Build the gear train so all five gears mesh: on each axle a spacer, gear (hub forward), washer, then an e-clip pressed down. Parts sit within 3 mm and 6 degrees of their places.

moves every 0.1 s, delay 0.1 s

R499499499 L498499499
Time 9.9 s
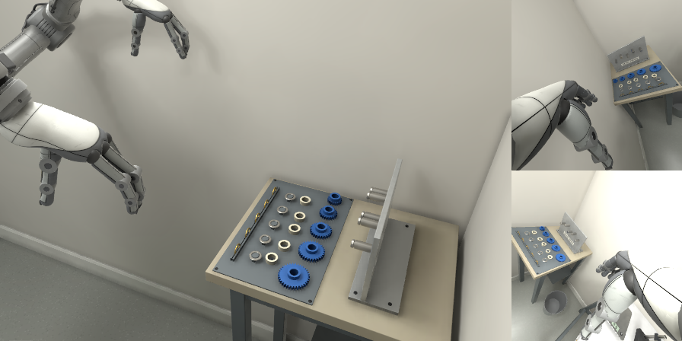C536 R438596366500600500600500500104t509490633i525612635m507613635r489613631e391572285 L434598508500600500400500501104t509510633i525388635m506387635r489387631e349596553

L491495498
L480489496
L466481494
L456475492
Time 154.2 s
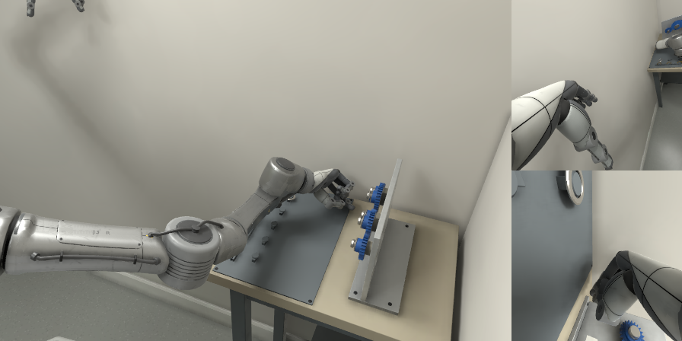C536 R557686465577554466540499592000t522548587i519550634m507547580r489543572e463646385 L363580540500600500413500450104t509510633i525388635m506387635r489387631e280589550

R500499499
hold
R500499499
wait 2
R498493496496498498500
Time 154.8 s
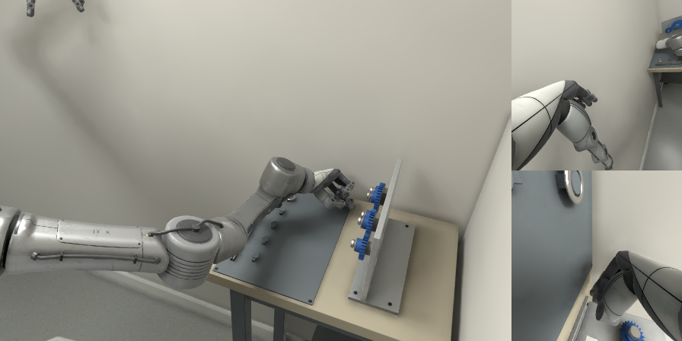C536 R557686466577554466540499592000t522548587i519550634m507547580r489543572e463645385 L363580540500600500413500450104t509510633i525388635m506387635r489387631e280589550

R496486492491495496500
R494475486486491494500
R492468481483489494500
R491461477481489493500
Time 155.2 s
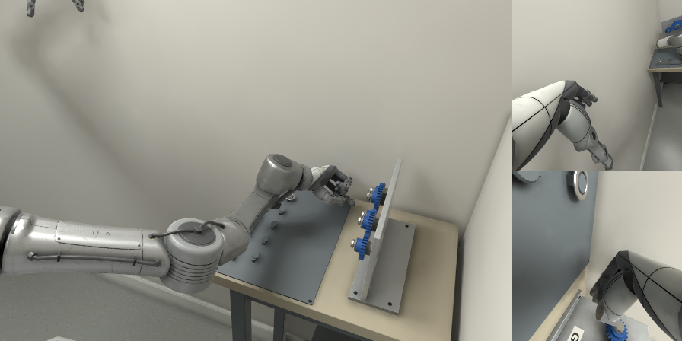C536 R555679462584544467532510594000t522548587i519550634m507547580r489543572e465642380 L363580540500600500413500450104t509510633i525388635m506387635r489387631e280589550

R491459475480489493500
R493459476481488493500
R496464477481489493500e507464472
R500471480484491494500
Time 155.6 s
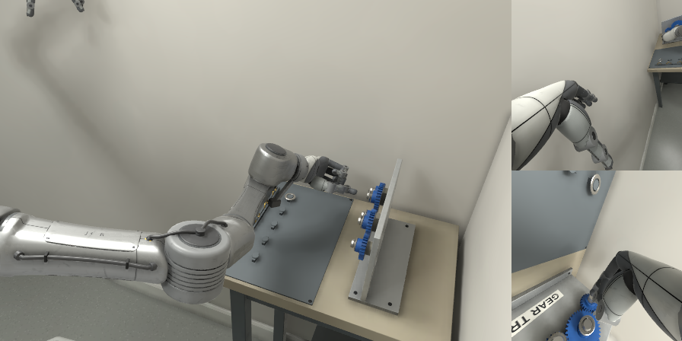C536 R553662454592526472518533593000t522548587i519550634m507547580r489543572e470630366 L363580540500600500413500450104t509510633i525388635m506387635r489387631e280589550

R503480484488493496500
R503489491493496498500
R501496496
hold
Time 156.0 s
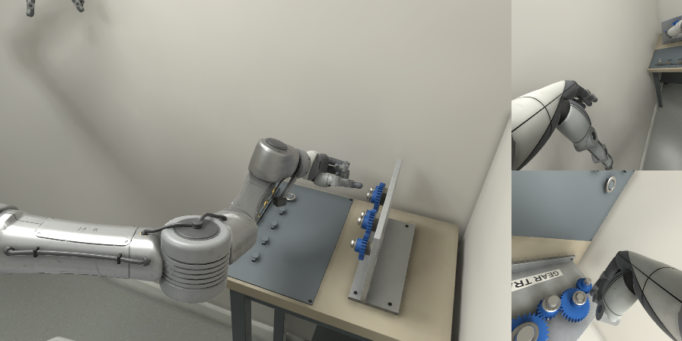C536 R554655449596517477513546588000t522548587i519550634m507547580r489543572e471621359 L363580539500600500413500450104t509510633i525388635m506387635r489387631e280589550

hold
R504500497
R509501495
R510502495
R507501496
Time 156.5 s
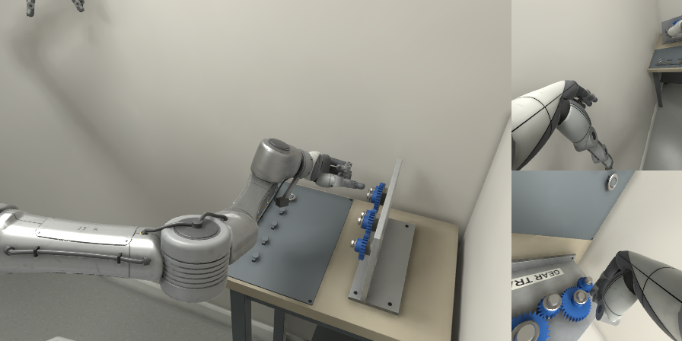C536 R555655448596517477513546588000t522548587i519550634m507547580r489543572e471621359 L363580540500600500413500450104t509510633i525388635m506387635r489387631e280589550

R505500496
R504499496
R504498497
R503498498
